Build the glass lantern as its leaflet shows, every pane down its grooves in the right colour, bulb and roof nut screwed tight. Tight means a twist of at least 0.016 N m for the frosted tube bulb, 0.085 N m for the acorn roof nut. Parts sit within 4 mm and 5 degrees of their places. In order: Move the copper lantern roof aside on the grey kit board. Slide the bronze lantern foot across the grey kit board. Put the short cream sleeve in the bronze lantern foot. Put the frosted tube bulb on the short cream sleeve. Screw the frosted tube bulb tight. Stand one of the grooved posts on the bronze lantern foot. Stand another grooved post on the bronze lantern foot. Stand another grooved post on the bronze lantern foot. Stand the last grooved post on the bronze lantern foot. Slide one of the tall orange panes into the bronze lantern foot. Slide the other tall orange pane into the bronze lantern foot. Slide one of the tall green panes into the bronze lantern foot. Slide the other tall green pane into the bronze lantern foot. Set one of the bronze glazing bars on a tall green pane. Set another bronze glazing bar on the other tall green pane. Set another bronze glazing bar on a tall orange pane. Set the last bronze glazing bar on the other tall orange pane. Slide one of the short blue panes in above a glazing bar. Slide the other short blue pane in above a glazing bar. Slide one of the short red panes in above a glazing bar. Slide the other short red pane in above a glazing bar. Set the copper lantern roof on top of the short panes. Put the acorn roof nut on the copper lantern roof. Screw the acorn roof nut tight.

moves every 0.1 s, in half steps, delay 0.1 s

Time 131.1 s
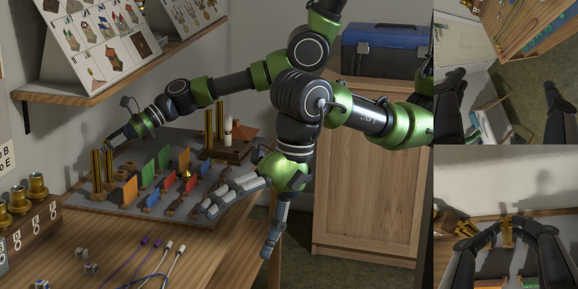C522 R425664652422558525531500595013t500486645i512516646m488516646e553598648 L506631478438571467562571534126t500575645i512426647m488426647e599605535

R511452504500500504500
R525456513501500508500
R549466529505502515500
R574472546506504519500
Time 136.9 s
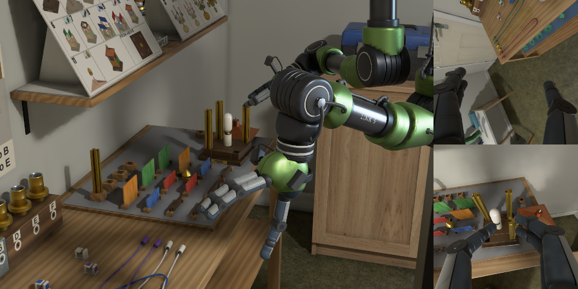C522 R521653709427560533540498592031t500476646i512523646m488523647e596603626 L507631478438571467562571534126t500575645i512426647m488426647e599605535

R404498413494486496500
R391504410493482499500
R386508408494482501500
R383510407496486500500
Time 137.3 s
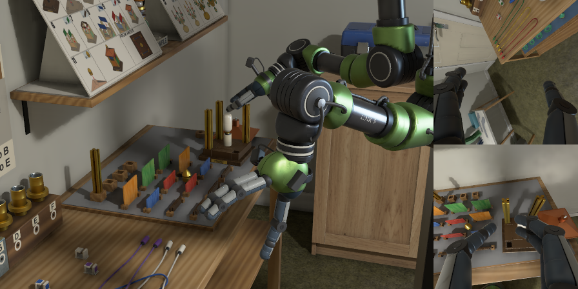C522 R506652695427563527534499594031t500475646i512523646m488524647e602603626 L507631478438571467562571534126t500575645i512426647m488426647e599605535

R383510407496490502500
R384510402499494503500
R386510401500496504500
R387510399501498506500
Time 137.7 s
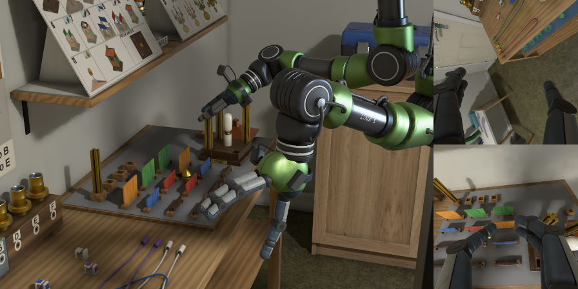C522 R486654679426563522529501596031t500475646i512523646m488524647e603604635 L506631478438571467562571534126t500575645i512426647m488426647e599605535

R387510401501500506500
R386510401
R386510401502502504500
R385508399502502506500
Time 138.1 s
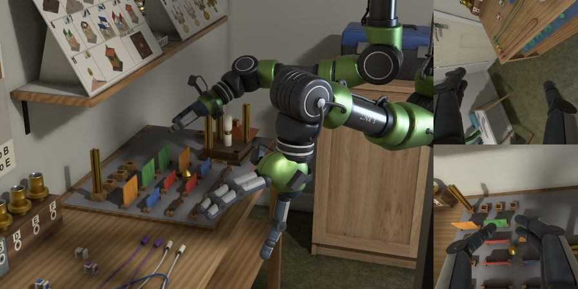C522 R467655662424561522529501596031t500475646i512523646m488524647e596605642 L506631478438571467562571534126t500575645i512426647m488426647e599605535

R385508399
R386508401502500506500
R389510409502500504500
R393512420502502504500
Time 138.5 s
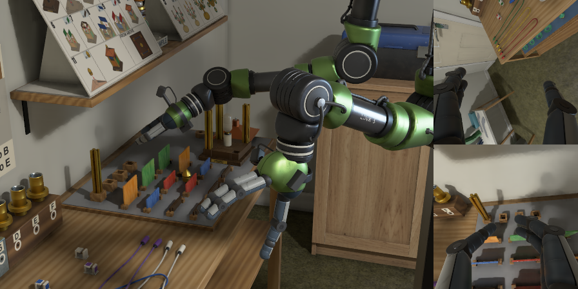C522 R447657646423559524530500595031t500475646i512523646m488524647e580605645 L506631478438571467562571534126t500575645i512426647m488426647e599605535

R410512439
R431512460
R457508481
R480504493
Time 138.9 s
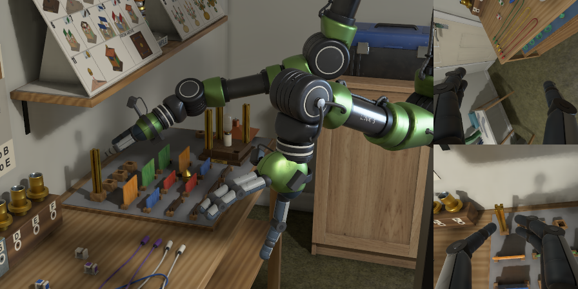C522 R431660635422558526531500595031t500475646i512523646m488524647e562601643 L506631478438571467562570534126t500575645i512426647m488426647e599605535

hold
R500498500
hold
hold
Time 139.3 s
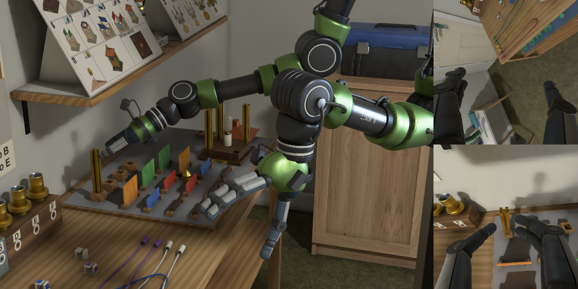C522 R428660634422558525531500595031t500475646i512523646m488524647e559600642 L507631478438571467562571534126t500575645i512426647m488426647e599605535

R485506506
R470514511t500505500i500496500m500495500
R458520514t500506500i500495500
R461520515m500495500
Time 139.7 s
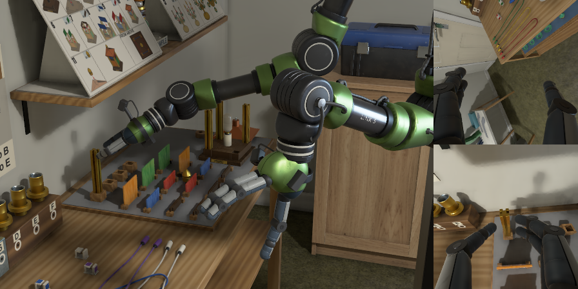C522 R426661634422558525531500595030t500476646i512523646m488523647e556599642 L507631478438571467562571534126t500575645i512426647m488426647e599605535

R472512512t500506500i500495500m500495500
Rt500506500i500495500m500495500
Rt500506500i500495500m500495500
Rt500501500i500495500m500494500
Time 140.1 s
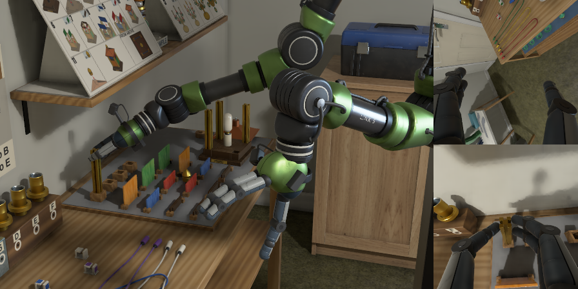C522 R420664636422558525531500595016t500483646i512517647m488517647e548596643 L506631478438571467562571534126t500575645i512426647m488426647e599605535

Rt500503498i500498499m500497499
Rt500507497i500496498m500496498
Rt500511495i500495497m500494497
R502498499t500510496
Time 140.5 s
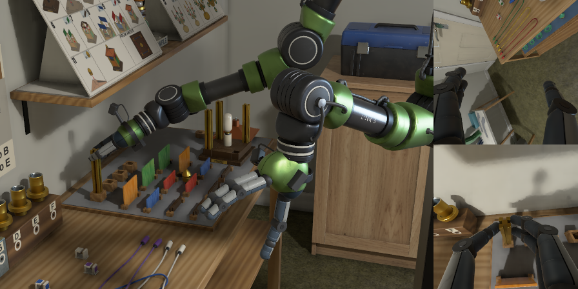C522 R420664636422558525531500595014t500484646i512516647m488515647e548596643 L507631478438571467562571534126t500575645i512426647m488426647e599605535

Ri500494498
Ri500493498m500493497
hold
hold
R500480500
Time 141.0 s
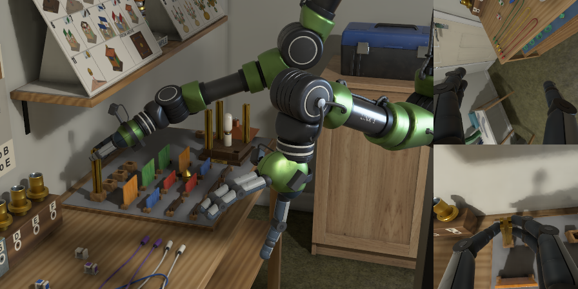C522 R420664636422558525531500595013t500485645i512516646m488516647e548596642 L506631478438571467562571534126t500575645i512426647m488426647e599605535

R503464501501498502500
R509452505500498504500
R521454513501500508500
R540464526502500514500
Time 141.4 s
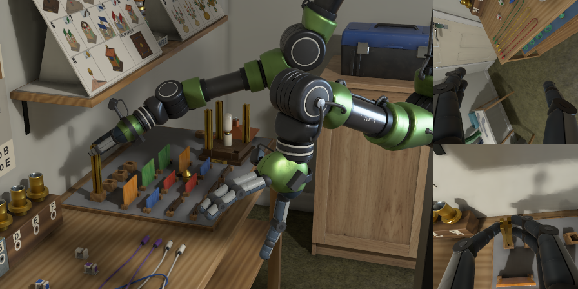C522 R420660636422557525530500595013t500485645i512516646m488516646e550597643 L506631478438571467562571534126t500575645i512426647m488426647e599605535

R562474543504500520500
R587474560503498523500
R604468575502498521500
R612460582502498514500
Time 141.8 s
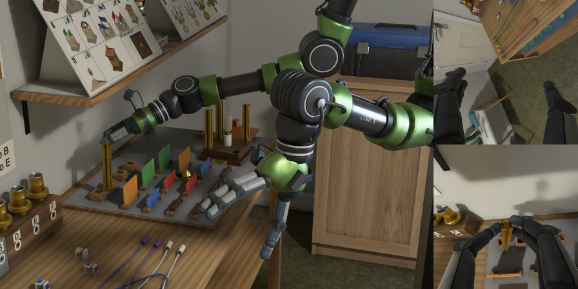C522 R429655642417549525530501595012t500486645i512515646m488515646e564602645 L506631478438571467562571534126t500575645i512426647m488426647e599605535

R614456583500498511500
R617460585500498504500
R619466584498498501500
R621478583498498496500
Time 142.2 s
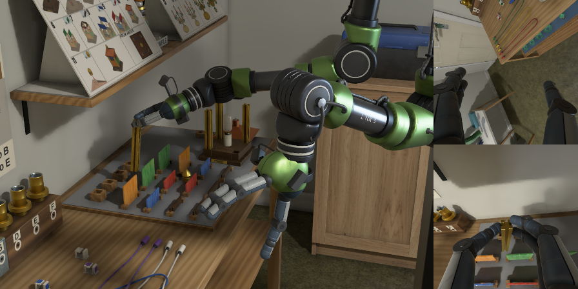C522 R448648656413544524528503596012t500486645i512515646m488515646e585605645 L507631478438571467562571534126t500575645i512426647m488426647e599605535

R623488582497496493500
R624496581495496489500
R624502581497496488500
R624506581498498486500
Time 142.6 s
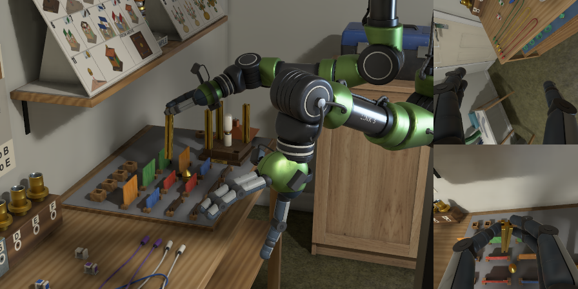C522 R469645670414547521526504597012t500486645i512515646m488515646e599605640 L507631478438571467562571534126t500575645i512426647m488426647e599605535

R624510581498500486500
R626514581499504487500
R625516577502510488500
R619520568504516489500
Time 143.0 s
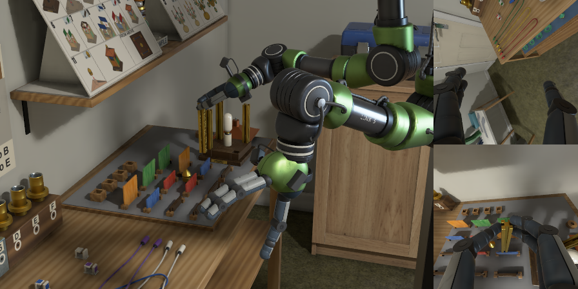C522 R489647683418553520525503597012t500486645i512515646m488515646e603604632 L506631478438571467562571534126t500575645i512426647m488426647e599605535

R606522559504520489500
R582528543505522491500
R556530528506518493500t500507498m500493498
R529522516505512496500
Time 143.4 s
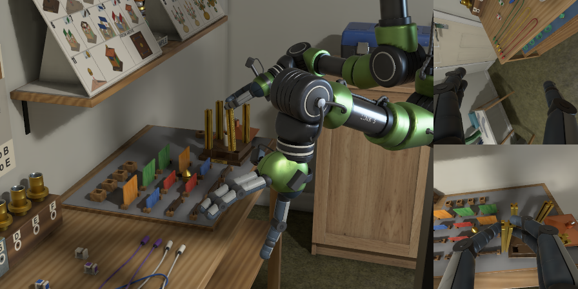C522 R508650693423557528534500594012t500486645i512515646m488515646e603602623 L507631478438571467562571534126t500575645i512426647m488426647e599605535

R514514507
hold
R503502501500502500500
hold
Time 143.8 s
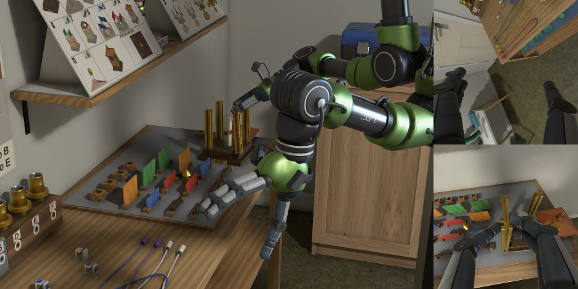C522 R511653695425558533539497592012t500486645i512515646m488515646e603602621 L506631478438571467562571534126t500575645i512426647m488426647e599605535

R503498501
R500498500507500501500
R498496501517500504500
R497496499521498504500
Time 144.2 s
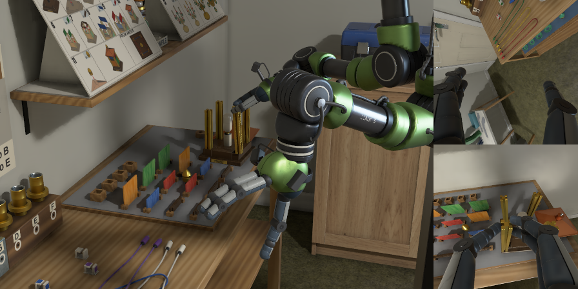C522 R511653696425557535539495592012t500486645i512515646m488515646e604601621 L506631478438571467562571534126t500575645i512426647m488426647e599605535

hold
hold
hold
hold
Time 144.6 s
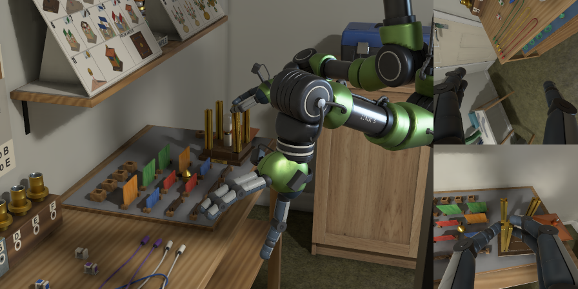C522 R511653695424553539539489591012t500486645i512515646m488515646e605601620 L507631478438571467562571534126t500575645i512426647m488426647e599605535

R502500499501500502500
R502504499
R502508499503500501500
R503510501
R503512501
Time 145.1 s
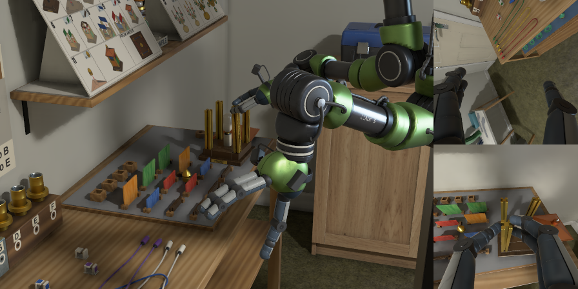C522 R511654695424552539539488591012t500486645i512515646m488515646e605601620 L506631478438571467562571534126t500575645i512426647m488426647e599605535

R503514501
R502522499
R502530499i500492497
R502532499
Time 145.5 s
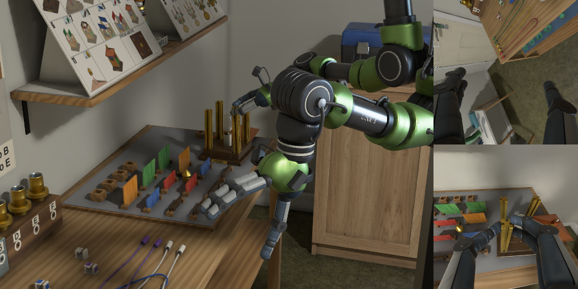C522 R511655695424551540539487591013t500486645i512516647m488515646e605601620 L507631478438571467562571534126t500575645i512426647m488426647e599605535

R501528502
R501520502
hold
R502506499
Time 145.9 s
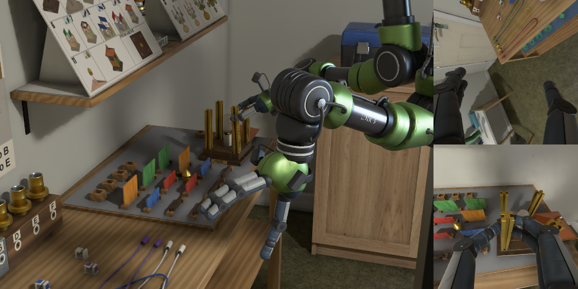C522 R511659695424551539539488591013t500486645i512517647m488515646e605601621 L507631478438571467562571534126t500575645i512426647m488426647e599605535

hold
hold
R503494501
R503484501
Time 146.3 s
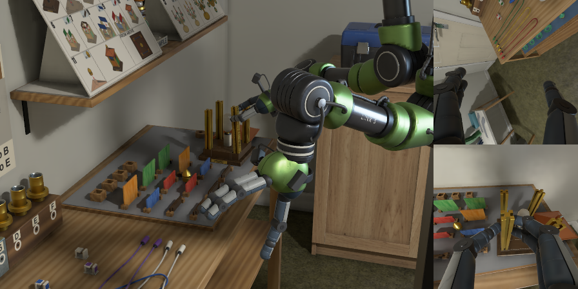C522 R511659695424551539539488591013t500486645i512517647m488515646e605601621 L507631478438571467562571534126t500575645i512426647m488426647e599605535

R501478502
R501474502
R502482499
hold
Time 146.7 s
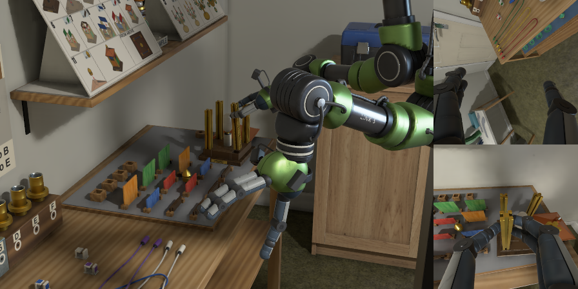C522 R511656696424552539539487591013t500485645i512516646m488515646e605601620 L506631478438571467562571534126t500575645i512426647m488426647e599605535

R502496499
hold
hold
R504506500501502513500
R506510499502504521500
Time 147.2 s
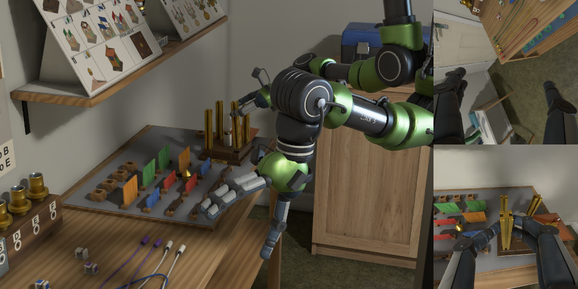C522 R511656695424552539539487591013t500485645i512516646m488515646e605601620 L506631478438571467562571534126t500575645i512426647m488426647e599605535

R506512499502504519500
hold
R503500501
hold
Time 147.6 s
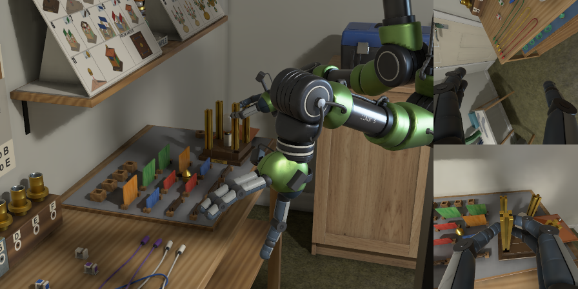C522 R511657695420544541541490591013t500485645i512516646m488515646e605601619 L507631478438571467562571534126t500575645i512426647m488426647e599605535

hold
R503502501501500502500
R503506501
R503510501
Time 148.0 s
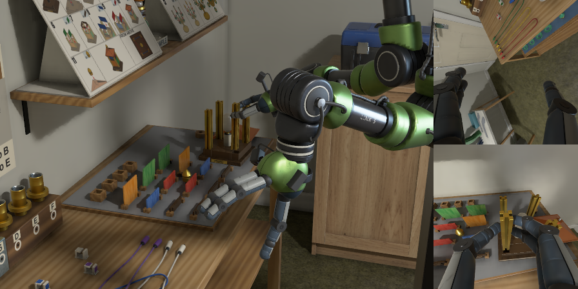C522 R511657695420544541541491591013t500485645i512516646m488515646e605601619 L506631478438571467562571534126t500575645i512426647m488426647e599605535

R501510502
R501512502
R502514499
R502520499
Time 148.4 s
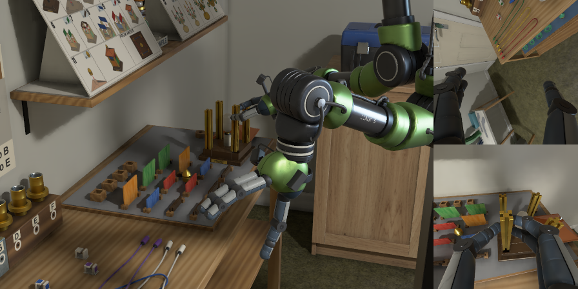C522 R511659696420543541542490590013t500485645i512516646m488515646e604601620 L507631478438571467562571534126t500575645i512426647m488426647e599605535

R502524499
R502528499
R503526501
R501520502
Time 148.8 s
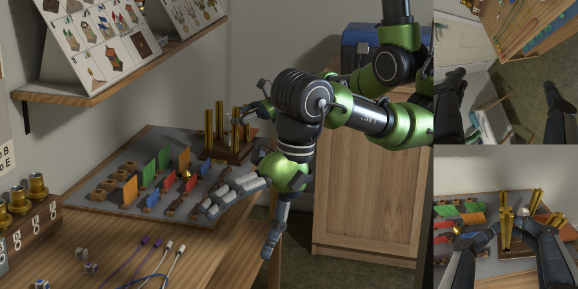C522 R511662695420543541542490590013t500485645i512516646m488515646e604601621 L507631478438571467562571534126t500575645i512426647m488426647e599605535

hold
hold
hold
hold
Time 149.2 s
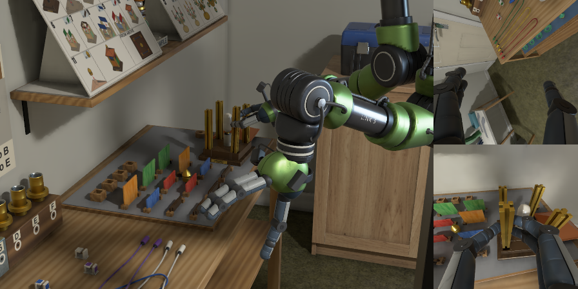C522 R511664695420543541541490590013t500485645i512516646m488515646e603602621 L507631478438571467562571534126t500575645i512426647m488426647e599605535

R500490500
R500480500
R501478502
hold
hold
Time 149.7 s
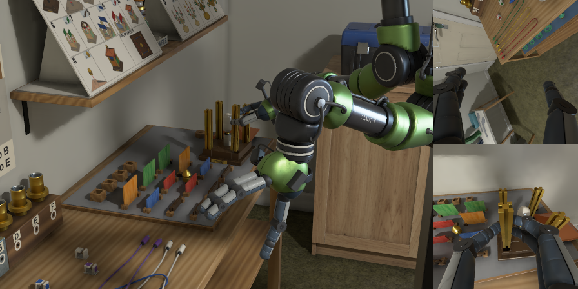C522 R511662695420543541542491590013t500485645i512516646m488515646e604601620 L506631478438571467562571534126t500575645i512426647m488426647e599605535

hold
hold
R502502499498500496500
R502506499495500493500
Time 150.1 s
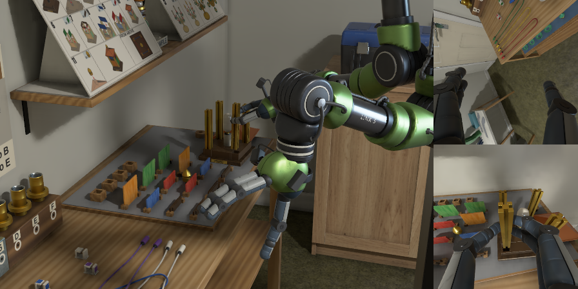C522 R511661695420543541542491590013t500485645i512516646m488515646e604601620 L507631478438571467562571534126t500575645i512426647m488426647e599605535

R502508499495500493500
R503510501
R503512501
R503514501
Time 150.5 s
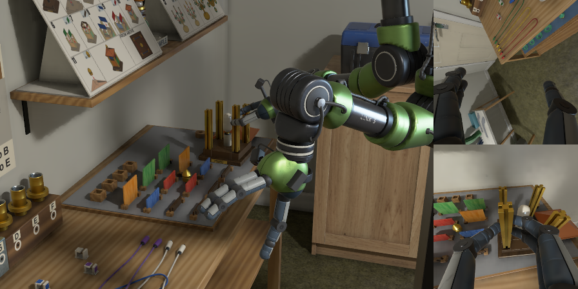C522 R511663695421547540541491591013t500485645i512516646m488515646e604601621 L506631478438571467562571534126t500575645i512426647m488426647e599605535

R502518499
R502524499
R502524499
R503522501
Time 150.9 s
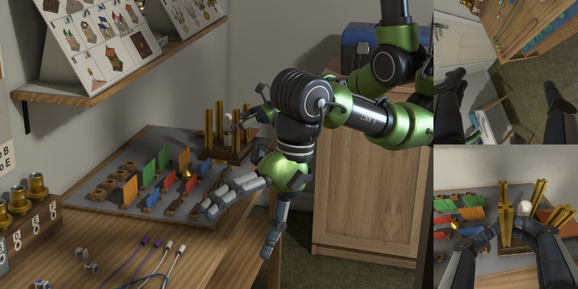C522 R511666695421547540541491591013t500485645i512516646m488515646e603602622 L506631478438571467562571534126t500575645i512426647m488426647e599605535

R503514501
hold
hold
hold
R500502500t500504499i500495498m500497499
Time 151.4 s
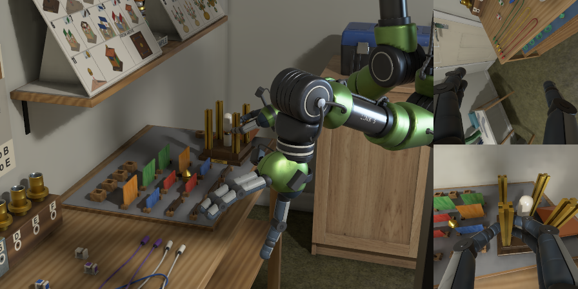C522 R512669695421547540541491591013t500485645i512516646m488515646e602602623 L507631478438571467562571534126t500575645i512426647m488426647e599605535

Rt500499500i500499500m500499500
Rt500498500i500502500m500502500
R503502501t500497500i500503500m500503500
Rt500497500i500504500m500504500
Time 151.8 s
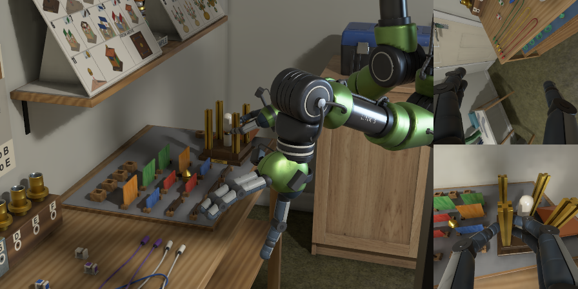C522 R511669695421547540541491591016t500483646i512517646m488516647e602602623 L507631478438571467562571534126t500575645i512426647m488426647e599605535

Rt500493500i500506500m500506500
Rt500494500
Ri500502500
Rt500499500
